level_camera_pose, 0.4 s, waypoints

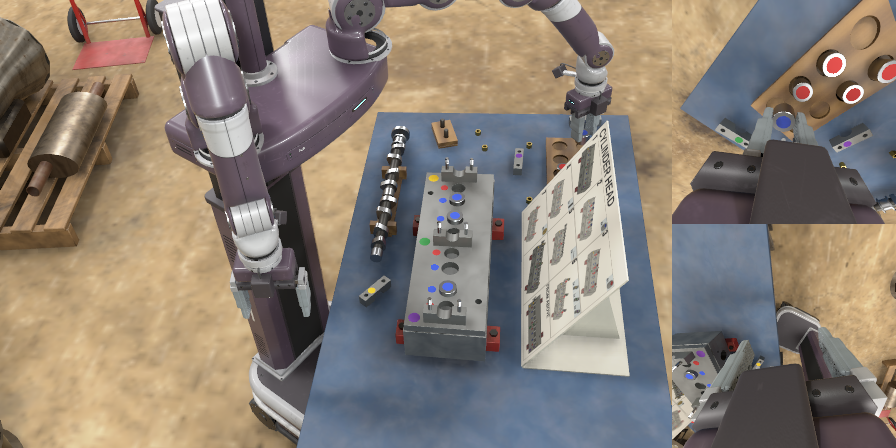R -219 965 804, 0 100 -1, -100 0 6, 94. L 459 1129 1408, 0 100 0, -89 0 -45, 32. Base. Camera 1196, -8 69 72, 99 12 0
R445741451500600499400500506094 L615782602500600500411500455032 B500500500

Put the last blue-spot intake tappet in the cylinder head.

L594768577500600500411500455021
